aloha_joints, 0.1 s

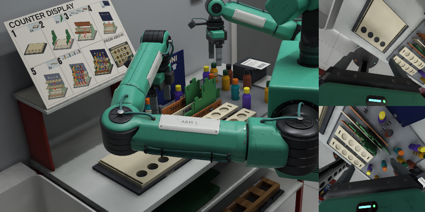R joints 13 80 8 109 95 -110 -5, 437 -527 218, -1 13 -99, 45 -88 -12, 110. L joints 94 12 -77 99 -83 103 -92, 499 -43 259, 0 0 -100, 0 -100 0, 110. Torso joints 636. Base. Camera 35 1181 939, 32 -83 -46, -94 -32 -8
[1.648, 0.218, -1.337, 1.732, -1.455, 1.805, -1.605, 1.00, 0.223, 1.398, 0.135, 1.905, 1.658, -1.922, -0.089, 1.00, 0.636, 0.000, 0.000, 0.000]

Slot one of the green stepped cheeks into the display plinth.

[1.648, 0.218, -1.337, 1.732, -1.454, 1.805, -1.605, 1.00, 0.376, 1.395, -0.036, 1.897, 1.657, -1.902, -0.148, 1.00, 0.636, 0.000, 0.000, 0.001]
